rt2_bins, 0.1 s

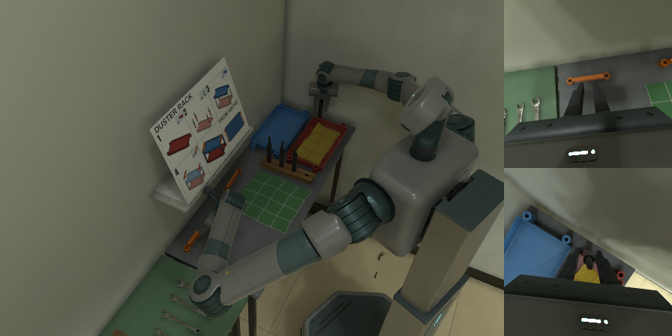R 787 -467 79, 18 -19 -96, -72 -69 0, 40. L 583 381 94, 48 19 -85, 35 -93 0, 20. Base. Camera -320 914 1474, 53 -45 -72, -66 -75 -1

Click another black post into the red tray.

0 123 134 132 128 128 132 176 128 128 128 128 128 128 215 128 128 128
